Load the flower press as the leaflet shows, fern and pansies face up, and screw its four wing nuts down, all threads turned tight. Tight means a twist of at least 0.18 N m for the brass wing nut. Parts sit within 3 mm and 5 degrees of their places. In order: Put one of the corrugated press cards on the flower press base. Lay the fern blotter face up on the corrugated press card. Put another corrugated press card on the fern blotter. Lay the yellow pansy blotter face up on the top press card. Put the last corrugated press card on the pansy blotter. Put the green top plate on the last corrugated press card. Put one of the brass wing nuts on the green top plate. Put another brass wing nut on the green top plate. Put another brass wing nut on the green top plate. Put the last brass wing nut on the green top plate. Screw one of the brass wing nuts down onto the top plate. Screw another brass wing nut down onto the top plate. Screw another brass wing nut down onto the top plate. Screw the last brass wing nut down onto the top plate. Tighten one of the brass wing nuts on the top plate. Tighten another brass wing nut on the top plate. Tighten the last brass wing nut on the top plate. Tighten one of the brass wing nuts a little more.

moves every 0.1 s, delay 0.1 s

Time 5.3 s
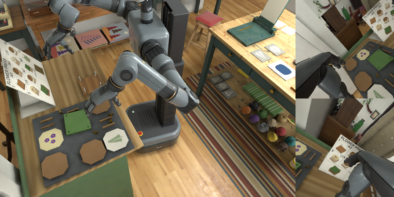C551 R387685472500600500404500472096t517487622i529606624m506607625r482607621e406655566 L456677382500600499596501528096t517513622i529394623m506393625r482393621e543692400

hold
R500497500 L500497500
R500490500e500491500 L500490500e500490500
R500482500e500482500 L500483500e500482500
R501479501e500478500 L501480501e501479500
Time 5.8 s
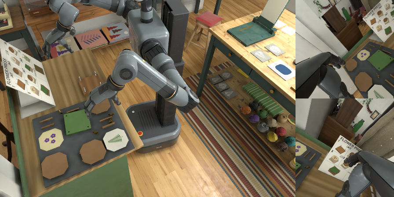C551 R387682472500600500404500472096t517487622i529606624m506607625r482607621e406653566 L456674382500600499596501528096t517513622i529394623m506393625r482393621e542690399

R501483501e500482501 L501483501e501483500
R500491500e500490500 L500490500e500490501
hold
hold
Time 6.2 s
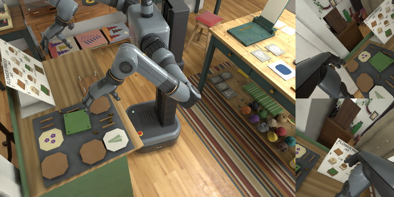C551 R387676472500600500404500472096t517487622i529606624m506607625r482607621e406646566 L456668382500600499596501528096t517513622i529394623m506393625r482393621e543683400

hold
hold
hold
B500500498
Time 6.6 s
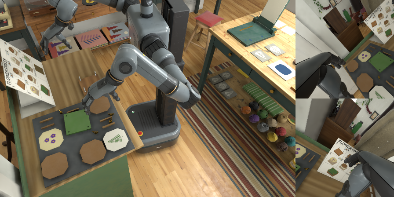C551 R387676472500600500404500472096t517487622i529606624m506607625r482607621e406646566 L456668382500600499596501528096t517513622i529394623m506393625r482393621e543683400

B500500492
B500500483
B500500474
R499499502 L499499502 B500500466
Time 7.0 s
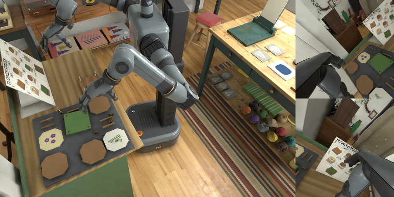C551 R386676475500600500403500475096t517487622i529606624m506607625r482607621e407646568 L452668383499600499597501525096t517513622i529394623m506393625r482393621e540683399

B500500460
R500500502 L499500502 B500500454
L499500501 B500500448
R500500501 B500500441
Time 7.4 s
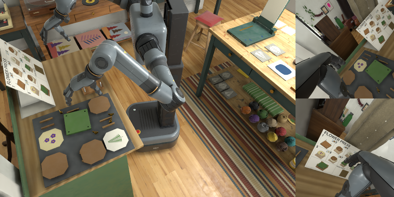C551 R381676492500600500401500487096t517487622i529606624m506607625r482607621e413646580 L434668392499600499599501513096t517513622i529394623m506393625r482393621e526683396

B500500436
B500500431
B500500427
L500500501 B500500422
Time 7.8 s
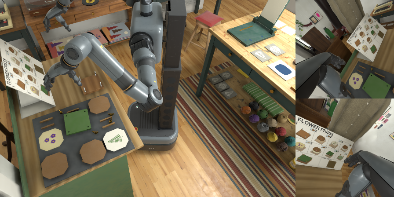C551 R377676517500600500400500507096t517487622i529606624m506607625r482607621e426646598 L411668409499600499600501494096t517513622i529394623m506393625r482393621e502683396

B500500419
R500500501 B500500417
L500499501 B500500415
B500500414
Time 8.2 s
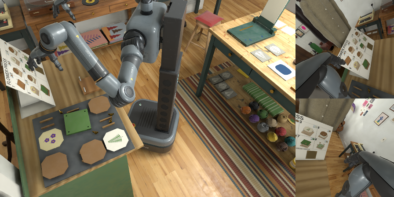C551 R380676550500600500405500530096t517487622i529606624m506607625r482607621e445646616 L386668437499600500595501470096t517513622i529394623m506393625r482393621e472683402

R501499501 B500500414
B500500415
B500500416
B500500418
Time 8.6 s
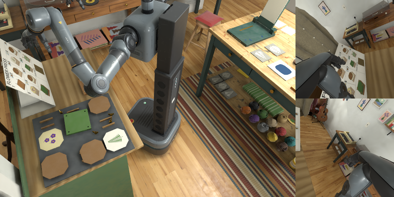C551 R389676578500600500414500551096t517487622i529606623m506607625r482607621e471646629 L370668467499600500586500450096t517513622i529394623m506393625r482393621e443683415

B500500421
B500500425
R500500499 B500500429
B500500434
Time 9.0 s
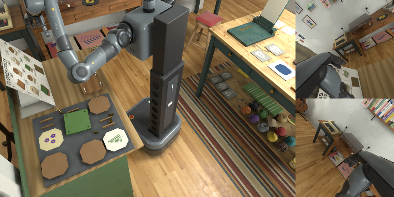C551 R408676608500600500430500571096t517487622i529606624m506607625r482607621e497646636 L360668505499600500570500429096t517513622i529394623m506393625r482393621e420683434

B500500439
L500500499 B500500445
L500500498 B500500452
B500500459
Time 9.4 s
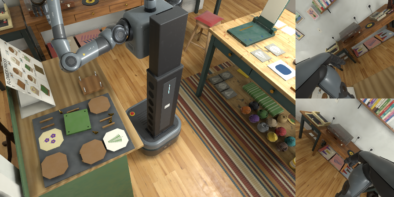C551 R424676625500600500444500583096t517487622i529606624m506607625r482607621e518646636 L360668532499600500557500418096t517513622i529394623m506393625r482393621e405683453

B500500466
B500500473
R499500499 L500500499 B500500480
B500500488
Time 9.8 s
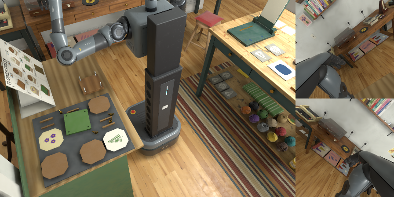C551 R434676633500600500452500588096t517487622i529606624m506607625r482607621e530646635 L361668546499600500548501412096t517513622i529394623m506393625r482393621e398683464

L500500498 B499500495
B493500500
R500499498 B481500501
B468500501
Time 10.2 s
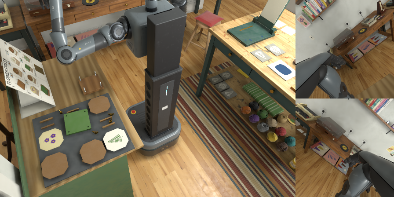C551 R436677633500600500453501588096t517487622i529606623m506607625r482607621e533646633 L362669547499600500547500412096t517513622i529394623m506393625r482393621e397683466

B456500501
B447500500
R502498497 B440500500
B437500500
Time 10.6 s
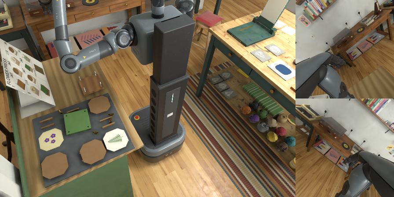C551 R446676614500600500453500588096t517487622i529606623m506607625r482607621e541646618 L372668529499600500547500412096t517513622i529394623m506393625r482393621e405683450

B436500500
B438500500
B442500500
B449500500
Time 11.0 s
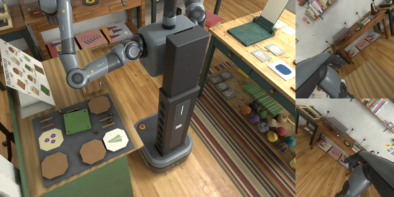C551 R459676590500600500453500588096t517487622i529606623m506607625r482607621e554646594 L385668505499600500547501412096t517513622i529394623m506393625r482393621e418683426

B458500500
B470500499
L498501504 B483500499
B494500501
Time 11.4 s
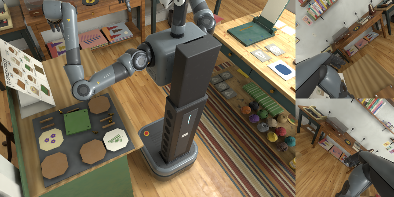C551 R467676575500600500453500588096t517487622i529606623m506607625r482607621e562646578 L393668490499600501547501412096t517513622i529394623m506393625r482393621e427683410

B500500505
B501500512
B500500521
R500499497 B500500529
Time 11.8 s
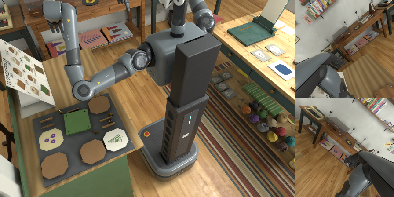C551 R464677575500600500451500587096t517487622i529606623m506607625r482607621e562646577 L392668488499600500549500413096t517513622i529394623m506393625r482393621e428683408

L501499496 B500500536
L500500498 B500500542
B500500547
R500500500 B500500553
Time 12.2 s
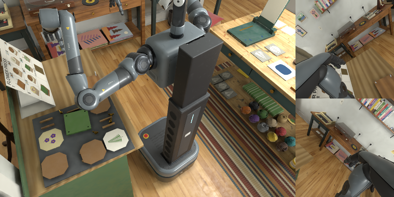C551 R453676565500600500442500581096t517487622i529606623m506607625r482607621e550646578 L391668470499600500558501419096t517513622i529394623m506393625r482393621e435683396

L500500499 B500500558
R500499498 B500500564
B500500569
B500500574
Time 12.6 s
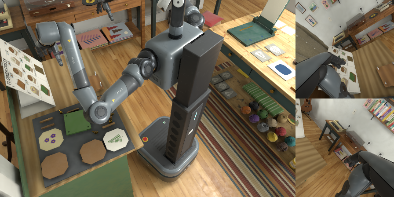C551 R436676547500600500428500570096t517487622i529606623m506607625r482607621e531646578 L392668443499600500572501430096t517513622i529394623m506393625r482393621e448683379

B500500577
L501499499 B500500580
B500500583
B500500585
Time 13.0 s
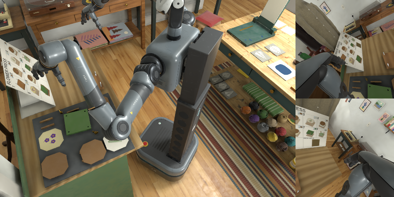C551 R420676521500600500414500552096t517487622i529606623m506607625r482607621e506646572 L401668409499600500586501449096t517513622i529394623m506393625r482393621e470683360

R500500499 B500500586
B500500586
B500500587
B500500586
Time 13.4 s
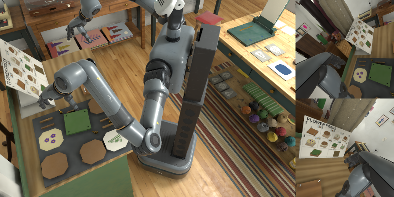C551 R410676488500600500404500528096t517487622i529606623m506607625r482607621e480646560 L420668375499600500596501472096t517513622i529394623m506393625r482393621e498683346

B500500585
B500500582
B500500580
B500500576
